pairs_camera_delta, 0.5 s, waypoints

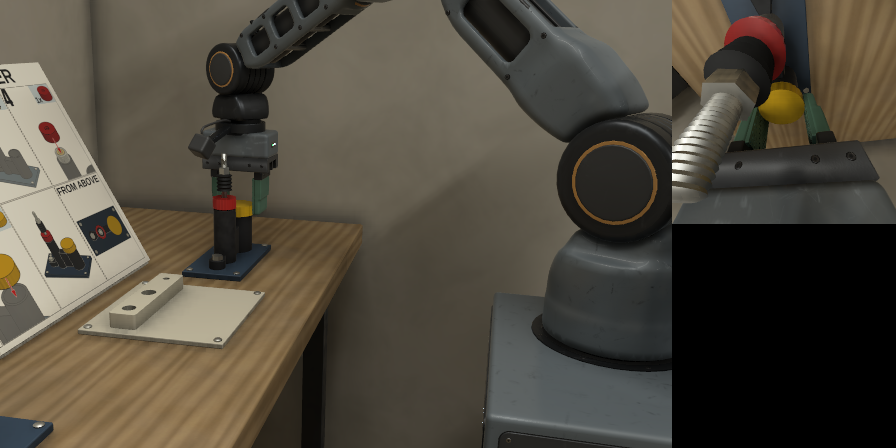R -137 -31 1063, -3 97 25, -98 -8 20, 45. Camera 318, 3 -97 -25

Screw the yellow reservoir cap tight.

position x=+8 y=+2 z=-7 rotation rx=-1.6 ry=+49.8 rz=+12.6 grip=+11
